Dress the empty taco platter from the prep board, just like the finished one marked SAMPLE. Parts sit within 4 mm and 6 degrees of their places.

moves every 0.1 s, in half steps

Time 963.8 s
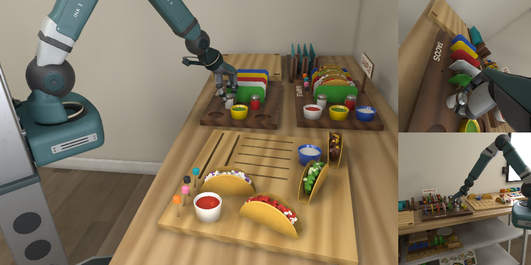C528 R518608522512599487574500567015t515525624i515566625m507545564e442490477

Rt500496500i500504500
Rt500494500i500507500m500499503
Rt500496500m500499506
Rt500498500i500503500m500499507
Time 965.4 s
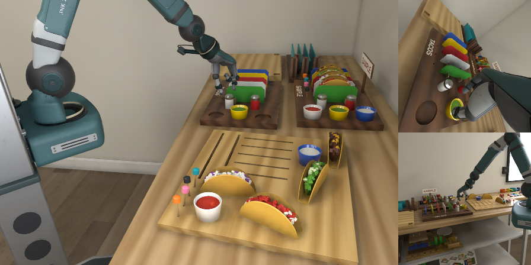C528 R516595506511598485579500562024t515519624i515573626m507543574e431483468

R491462397496514499500
R496468392494516499500
R501474389496518499500
R505482387496520499500
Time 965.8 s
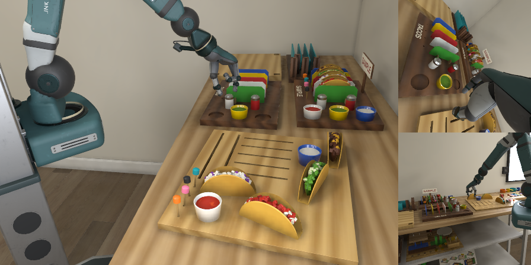C528 R514588484510598481586501551024t515519624i515573626m507543574e422479460

R510490386494520499500
R508496384494520501500
R504500381494522501500
R498502382496522499500
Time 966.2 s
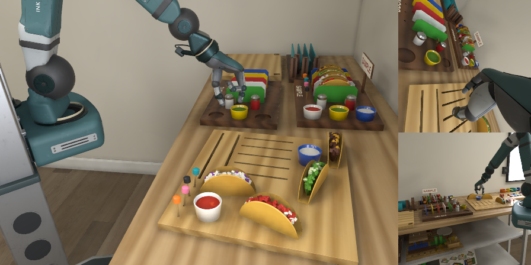C528 R515587460507597476593502536024t515519624i515573626m507543574e419478455

R490500383494522499500
R479500385494522501500
R471500387494522501500
R464504388494522501500
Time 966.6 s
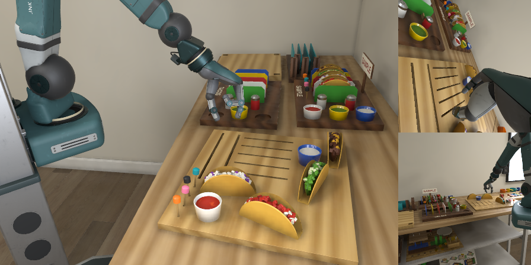C528 R510587436502596472598503521024t515519624i515573626m507543574e415478452

R462508388494522501500
R462514390495522503500
R466522389495524503500
R470532389496522501500
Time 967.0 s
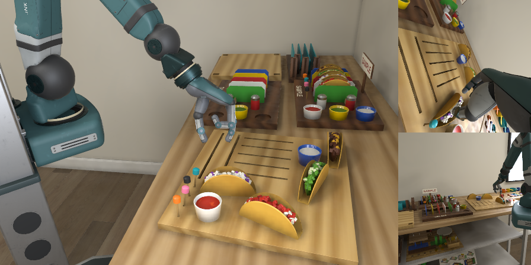C528 R502591414496595470600505504024t515519624i515573626m507543574e415478449

R474540392494520501500
R480546395495518503500
R482548402495518503500
R486544416496514501500
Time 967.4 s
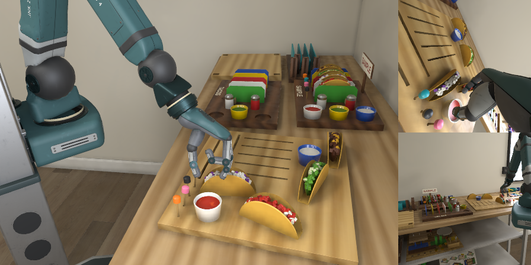C528 R498601393490594468599507490024t515519624i515573626m507543574e424481440

R490532439496510501500
R492518464
R497506483498502500500
hold
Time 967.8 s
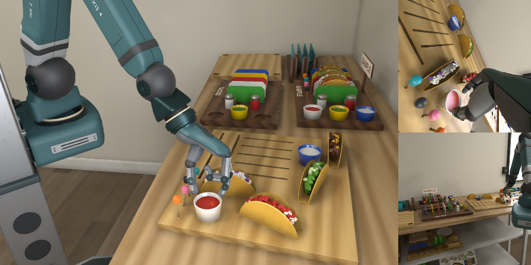C528 R497604387489594467599507486024t515519624i515573626m507543574e428483435

R498500498
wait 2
R498500498t501495500i500506500
R498504498500502500500t501484500i500516500
R498514498t500485500
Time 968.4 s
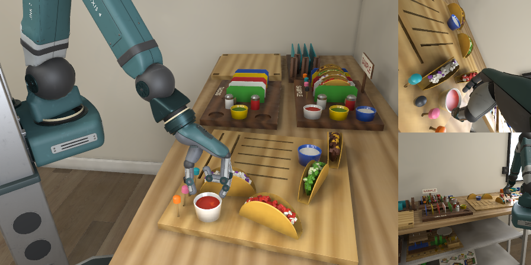C528 R497604386489594467599507486028t515517624i515577626m507543574e428483435

R498522500
R500526500
R500526500
R500522500
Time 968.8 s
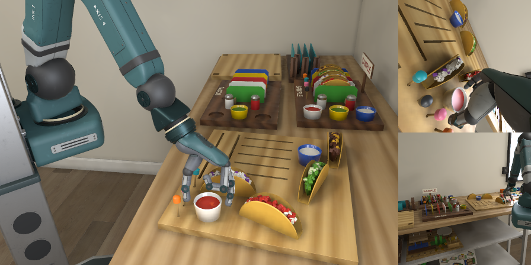C528 R496610386488594468599507486048t515504624i515589626m507543574e432485432

R500514500
hold
R500502500
hold
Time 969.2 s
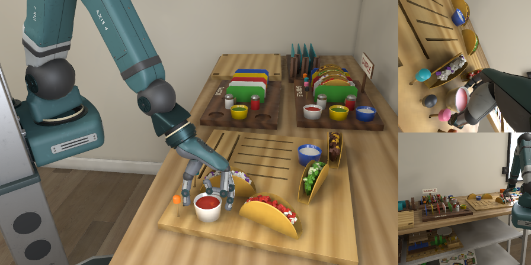C528 R496612386489594467599507486048t515503624i515589626m507543574e433486432

hold
Rt500506500i500496500
hold
Ri500496500
Rt500505500i500496500
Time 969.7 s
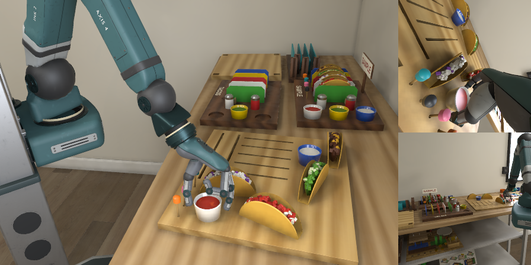C528 R496612386489594467599507486041t515509624i515585626m507543574e433486432

Rt500504500i500496500
Rt500504500i500496500
Rt500503500i500495500
Rt500499500i500495500
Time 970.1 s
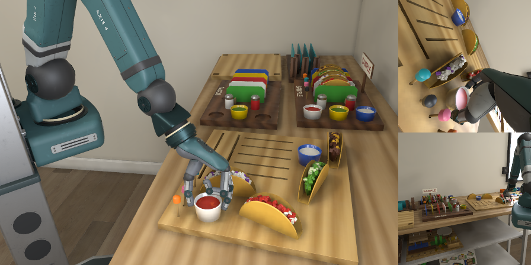C528 R496612386489594467599507486035t515512624i515581626m507543574e433486432

Rt500501500i500498500
Rt500506500i500496500m500500498
Rt501511499i501492499m500500497
Rt501511499i501491499m500500497
Rt501512499i501489499m500500497
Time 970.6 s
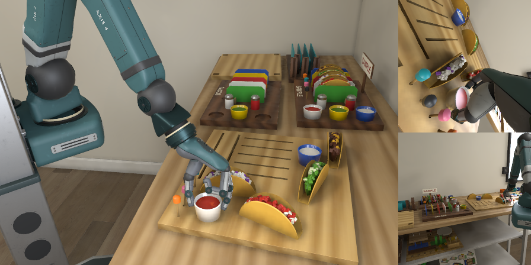C528 R496612386489594467599507486033t515513624i515579626m507543572e433486431

R500494500m500500497
R500490500m500500497
R500482500m500500497
R500476502
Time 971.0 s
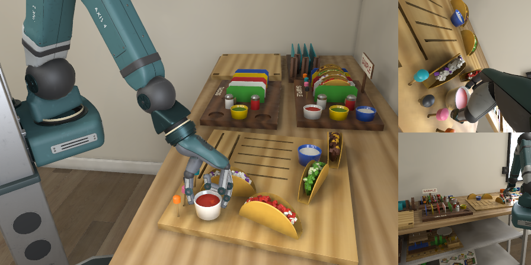C528 R496610386489594467599507486033t515514624i515580626m507543568e432485433

R500468500t500511499m500500497
R500466500
R500470500m500500497
R500480500
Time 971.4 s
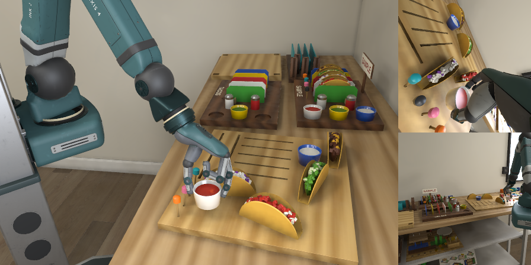C528 R496603386489594467599507486033t515514624i515580626m507543565e427483436

R500490500
R500496500m500501499
hold
hold
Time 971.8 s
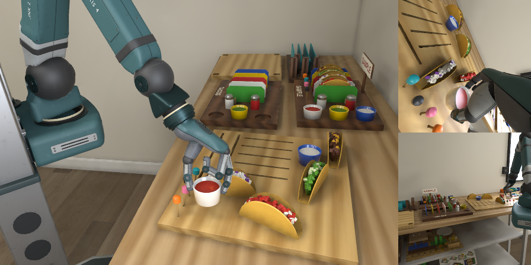C528 R496602386489594467599507486033t515514624i515580626m507544563e426482436

R500484500
R503466505500498500500
R508448524500494500500
R515438545500490500500
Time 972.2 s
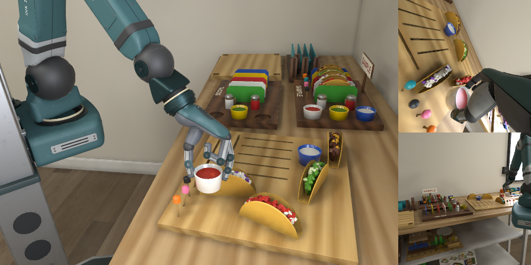C528 R498593389490594467599507489033t515514624i515580626m507544563e422480440

R523448569500484500500
R532466587500478500500
R536484598502476500500
R535496601502474500500
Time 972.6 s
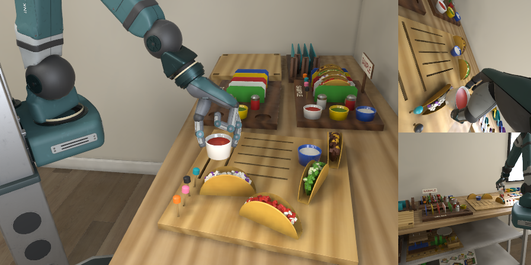C528 R504587405494594466600507503033t515514624i515580626m507544563e416478447

R533500605502474500500
R528500606502474500500
R522500609502474500500
R513500612502472500500
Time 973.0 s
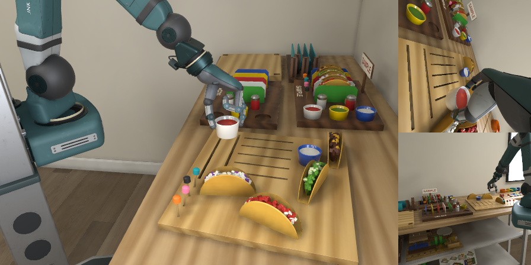C528 R510587427501594466597507522033t515514624i515580626m507544563e416478450

R505500612500472500500
R499502611502474500500
R491502612502474500500
R485502611502474500500
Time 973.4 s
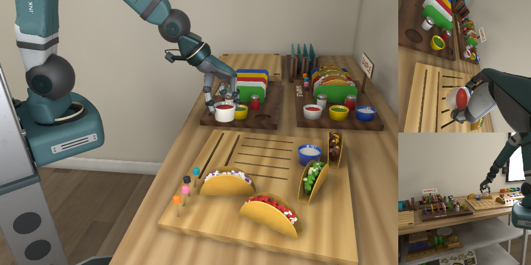C528 R509587453508594467589508544033t515514624i515580626m507544563e413477454

R481504610502472500500
R481508610502472500500
R481516610502474500500
R485524609502474500500
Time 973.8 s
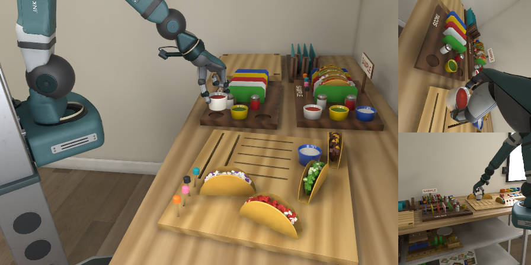C528 R506589475515594470579508561033t515514624i515580626m507544563e413477456

R490534606502474500500
R492542604502476500500
R495550601502478500500
R500554593502480500500
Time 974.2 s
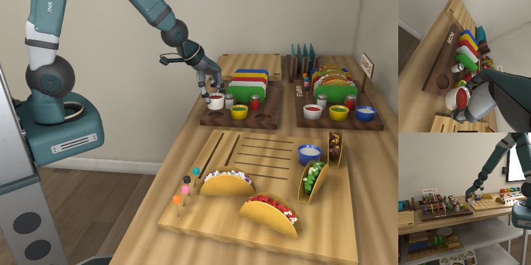C528 R505598496519594473567508574033t515514624i515580626m507544563e422480463

R502550582502484500500
R501544565502488498500
R497536538502492498500
R498528514
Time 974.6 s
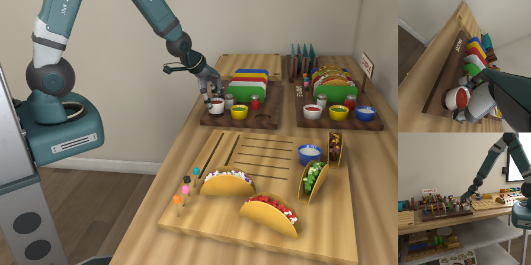C528 R506607507522594475561507579033t515514624i515580626m507544563e432484470

R497516504
hold
hold
hold
